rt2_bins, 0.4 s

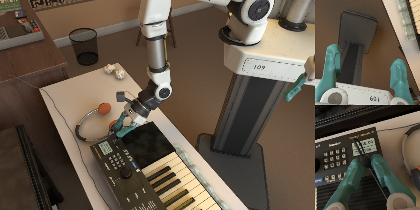R 328 -506 120, 54 -57 -62, -72 -70 2, 11. L 338 -42 383, 0 0 -100, 0 -100 0, 72. Camera 782 -302 735, -69 -12 -71, -21 98 3

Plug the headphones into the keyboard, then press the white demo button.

0 135 126 129 128 128 128 255 128 128 128 128 128 128 0
